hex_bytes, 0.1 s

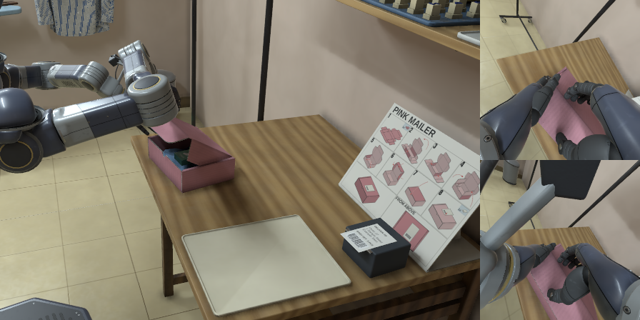R -216 629 1400, -1 100 -2, 51 2 86, 59, tips 15 10 124, 21 83 125, 4 84 125, -12 84 122, -28 86 109. L -212 661 1399, 79 45 -42, -13 -55 -82, 29, tips 56 -104 74, 26 -143 96, 4 -153 102, -18 -144 98, -40 -123 85. Base. Camera 1596, 3 49 87, 100 -5 0

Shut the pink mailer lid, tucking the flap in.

80080080080080080062A8008008008008008008008008008008008008008008008307D283D800800800AF7800800800800800800800800800800800800800800800800800800
